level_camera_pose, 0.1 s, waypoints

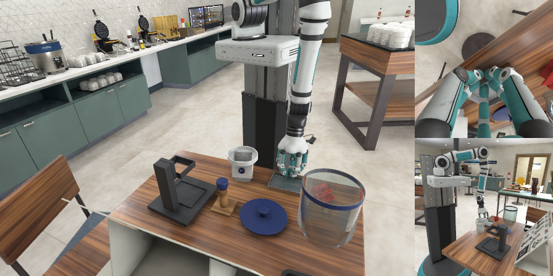R 254 576 718, -12 97 -22, -45 -25 -86, 16, tips 0 -15 147, 15 -5 147, 10 14 147, -10 14 147, -15 -5 147. Base. Camera 1347, -5 48 87, 100 10 0
R564644429488597478455475414016t500500500i500500500m500500500r500500500l500500500 B500500500

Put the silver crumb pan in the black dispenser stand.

R563644430489597479454476414008t500504499i495502499m497495499r503495499l505502499
